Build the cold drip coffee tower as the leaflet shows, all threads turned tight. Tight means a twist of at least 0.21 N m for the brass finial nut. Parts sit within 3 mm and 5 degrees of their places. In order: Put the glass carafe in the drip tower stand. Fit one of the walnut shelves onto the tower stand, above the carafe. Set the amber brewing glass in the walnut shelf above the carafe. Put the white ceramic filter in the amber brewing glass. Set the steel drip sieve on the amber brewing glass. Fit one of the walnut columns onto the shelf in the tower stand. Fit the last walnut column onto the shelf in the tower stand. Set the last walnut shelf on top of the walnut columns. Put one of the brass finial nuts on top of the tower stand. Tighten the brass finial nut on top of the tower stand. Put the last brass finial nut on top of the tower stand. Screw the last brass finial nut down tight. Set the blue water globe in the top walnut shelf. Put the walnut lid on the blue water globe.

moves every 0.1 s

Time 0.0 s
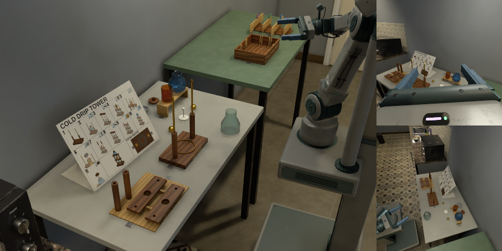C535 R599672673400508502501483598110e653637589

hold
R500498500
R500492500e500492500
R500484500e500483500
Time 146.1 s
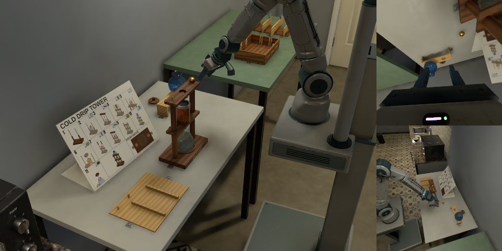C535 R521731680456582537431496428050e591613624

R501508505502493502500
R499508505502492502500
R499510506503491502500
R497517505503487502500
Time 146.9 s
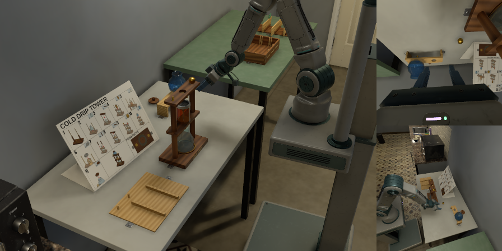C535 R516747682437574522465498406050e591622656

R473544485502477506500
R471545480501478506500
R471544478501479506500
R471544479501480506500
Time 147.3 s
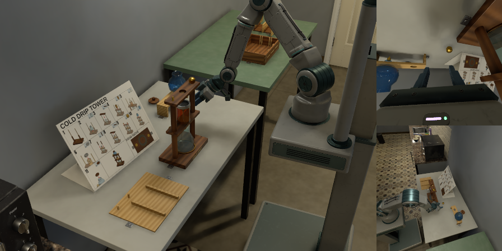C535 R505763675428569505492498400050e580641676

R473540480501481505500
R477535483501484505500
R482526487501489504500
R486519491500493502500
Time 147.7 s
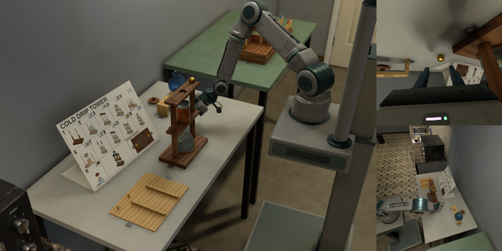C535 R495779668423563488516500401050e573660686

R491511495500496500500
R495506498500498500500
R498503499
R499502500
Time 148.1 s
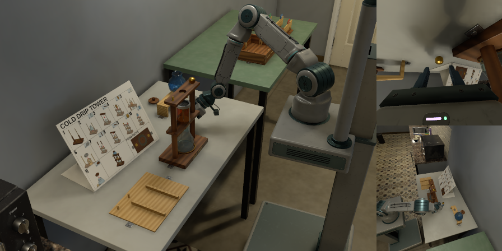C535 R493781667424563485519500402050e572664687

hold
hold
R498501499
R496503499
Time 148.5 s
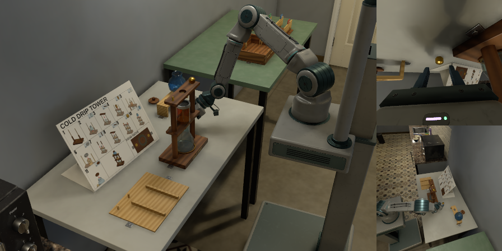C535 R492782666424563485519500402050e571664687

R491508498
R486512498
R483514497
R482514497
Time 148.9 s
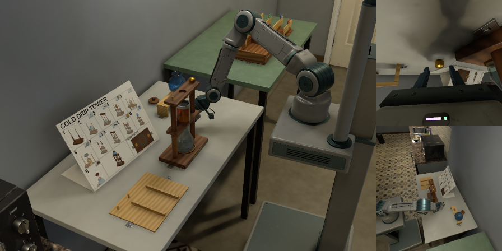C535 R486787665424563485519500402050e567669686

R484513497
R487511498
R491507498
R496503499
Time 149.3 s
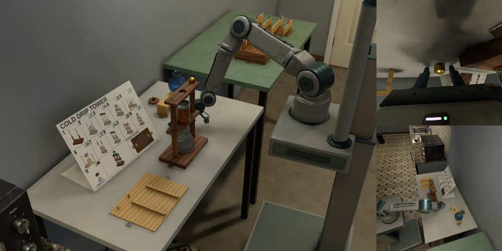C535 R481791665424563485519500402050e563675685

hold
R500500500
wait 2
R500500500500500500473
hold
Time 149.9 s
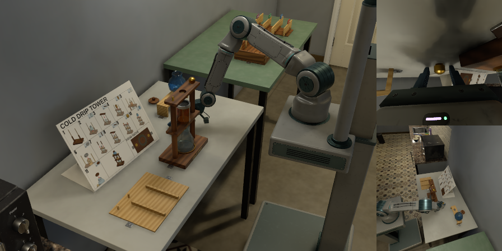C535 R481791665424563486519500402050e563675685

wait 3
R500499500500500500495
hold
hold
R500500500
R500499500
R500497500
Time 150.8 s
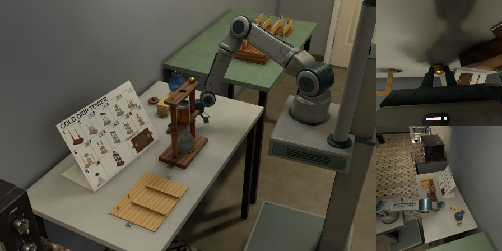C535 R481791665424563486519500402027e563675685

R501491500
R501483501
R502474503
R503465505500501501500
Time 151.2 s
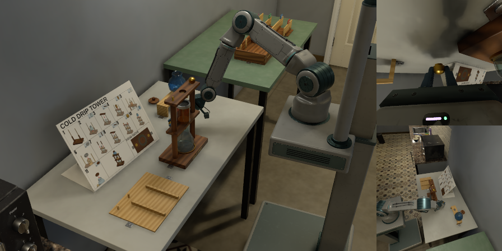C535 R481783665424563486518500402027e565669684

R505456507500502501500
R507451509499503501500
R508448512499504502500
R509447513500504502500
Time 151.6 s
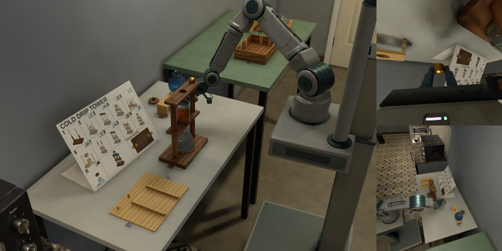C535 R484762670422561489513500401027e575653683

R509446513500503502500
R509446514500503502500
R509446515500504502500
R509446514500504502500
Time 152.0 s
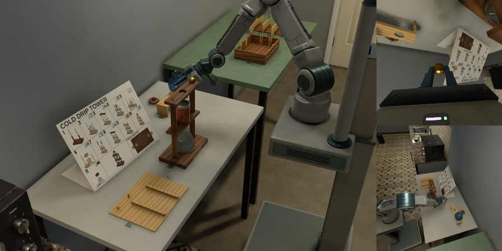C535 R488739676420559494508500400027e589637679

R509447512499504502500
R509449510499504502500
R506453504500503502500
R503459493500502502500
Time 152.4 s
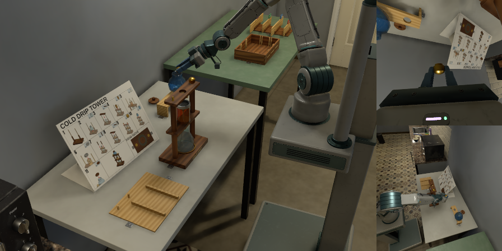C535 R491718679418557498503500400027e604627674

R500467480500502502500
R497475467
R494481456
R492485450
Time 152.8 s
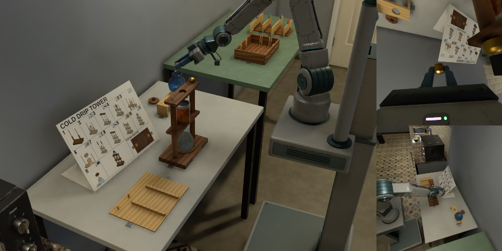C535 R490708664417556499501500400027e605618660

R492487448
R492488446
R492488446
R492489446500501499500
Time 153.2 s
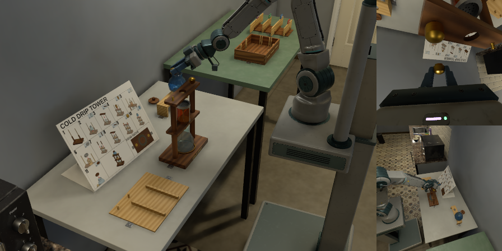C535 R486703641417556499501500400027e601612641

R494492447
R497497446500502498500e496496465
R500503450500503497500e495499470
R503508456500504496500e495500473
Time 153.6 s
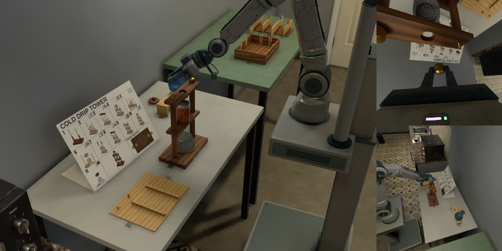C535 R485703620419559502497500400027e599611626

R504510463500504496500e494501476
R505511471500503496500e494501480
R504510481499502497500e495502486
R502507490e496502493
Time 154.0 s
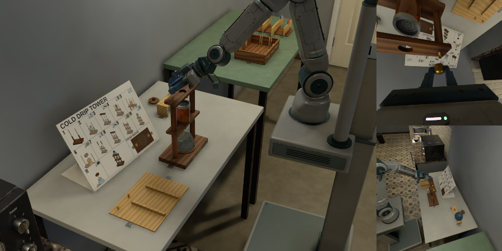C535 R486707610423563505493500400027e597611618

R501505496e497501498
R501504499e497501500
Re498501501
R500502500
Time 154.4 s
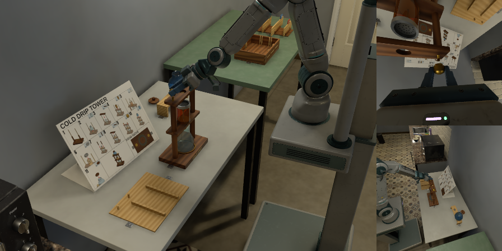C535 R486709609422563505493500400027e596611617

hold
R500501500
hold
R501500500500501500500
hold
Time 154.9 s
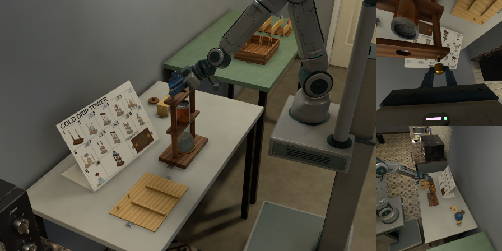C535 R486709609423563506493500400027e595612617

hold
hold
R500500500
R500502500
R500504500
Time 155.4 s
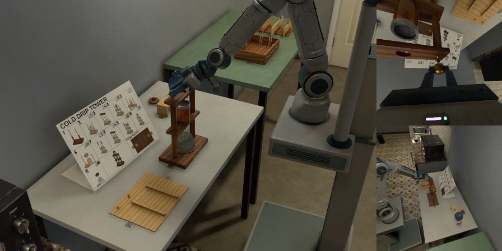C535 R487710609423563506492500400027e595612617

R500506501
R500506500
R500505500
R500506500
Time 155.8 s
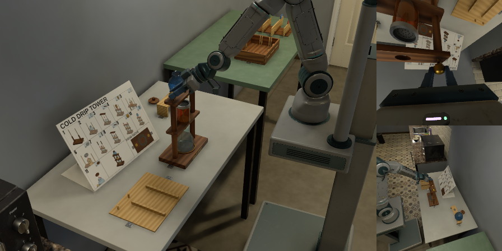C535 R486712609423563506492500400027e593612618

R500506500
R501506500
R501505500
R500500500
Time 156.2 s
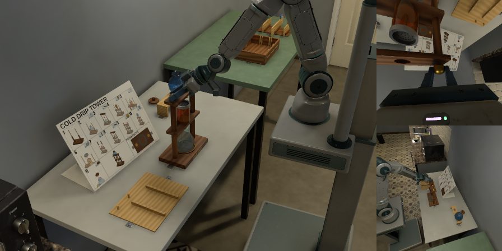C535 R486714609422563506492500400027e591613618

hold
hold
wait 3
R500500500500500500517
hold
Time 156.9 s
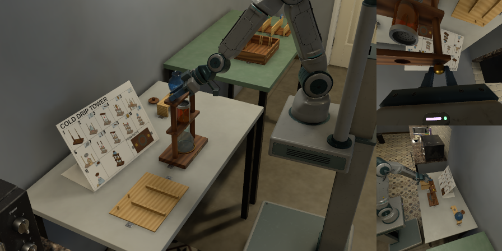C535 R486714609422563506492500400032e592613618

hold
hold
hold
R500500501500500498500
R500500501500500496500
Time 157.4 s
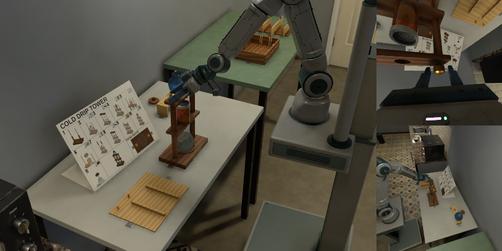C535 R486714609423564506492500400044e592613618

R500500501500499494500
R501501500500498493500
R501501501500497492500
R499500499499495493500e502502471
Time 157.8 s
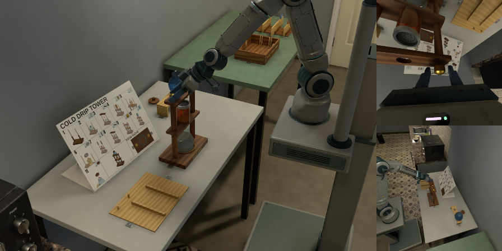C535 R487715609430571504495501400044e593613613

R498499497499494494500
R500499499501493494500
R502500501501493494500
R502500502501493494500
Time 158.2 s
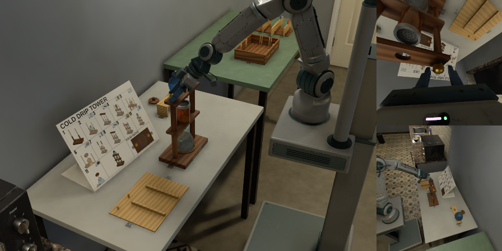C535 R486714608435576498504501400044e593614603

R501500502501493495500
R500501500501491494497
R500501499502481488500
R502502499505470482500e477510496
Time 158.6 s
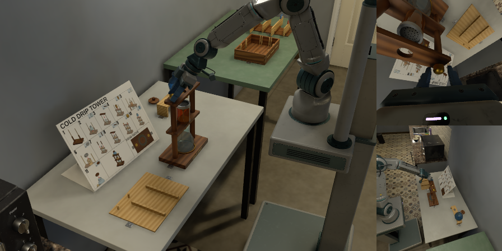C535 R487714608447584489522501402041e590615602

R502502500509461481500
R503502499511456481500
R503502501513453484500e468520497
R503502502515452487500
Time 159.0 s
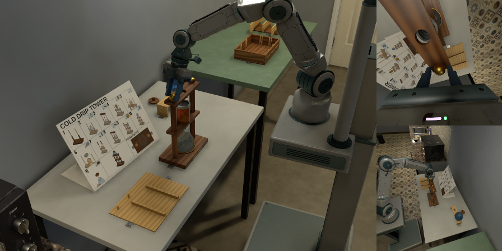C535 R488715609482596481574501433041e577622601

R503502500515452491500
R502501500515453494497
R501501501512456497500
R500501501509459499500e498502498
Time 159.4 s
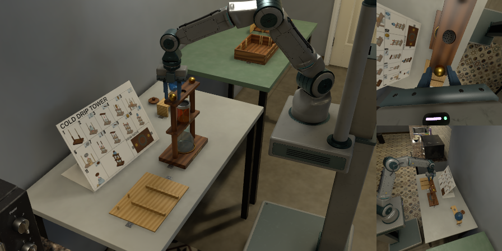C535 R489716609500600496600500495038e571627599

R500500501505464501500
R500500500501470501500
R501500500500479500500
R500500501500487500484
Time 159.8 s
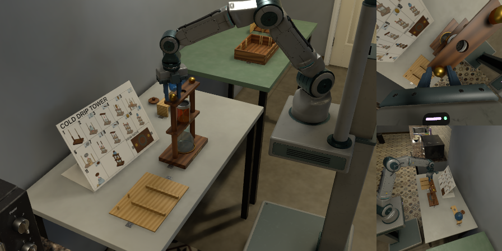C535 R489716609500600501592499538038e571626601

R500500500500494500500
hold
hold
R500500499500504500500
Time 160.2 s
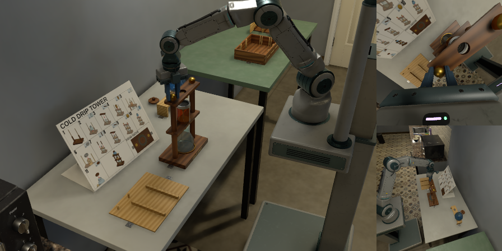C535 R489716609500600501590499543027e571626601

R500500499500524500500e500502491
R500500500500547500500
R500500500500559500500
R500500500500561500500e500506483
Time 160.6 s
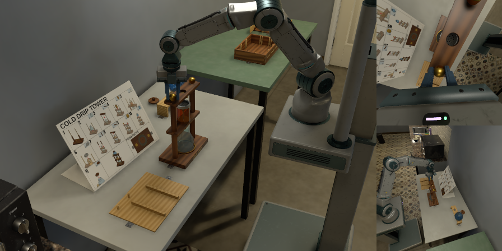C535 R489716609500600501599500489027e571627597

R500500500500561500500
R499500500501561500500
R499500500500561500500e499508481
R499500500500561500500
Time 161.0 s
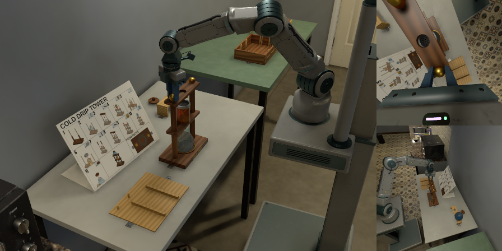C535 R489716609501600500555500416027e571630590

R499500500501561500500
R499500500501561500500e498511482
R499500500501561501500
R499500501501561501500e498513481
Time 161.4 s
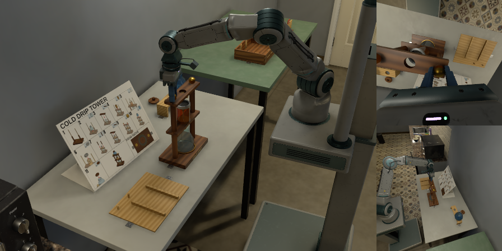C535 R489716609501600501470501404027e570634583

R499500501500561500500
R499500501500561500500e496515481
R499500501501561500500
R499500501501561500500
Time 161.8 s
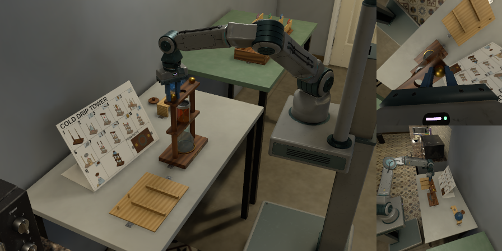C535 R489716608501600501407501462027e569640575

R499500501501561500500e496517484
R499500501500561500500
R500500502501561500500e495519485
R500500502501561500500
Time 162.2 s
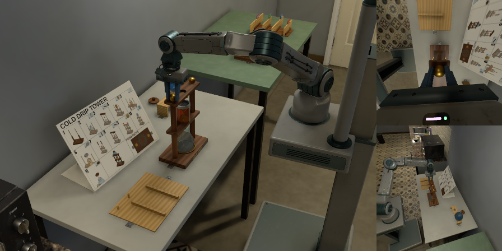C535 R489716608501600501412500547027e567647569

R500500501501561500500e495519487
R500500501500558500500
R500500501500542500500
R501500501501524500510
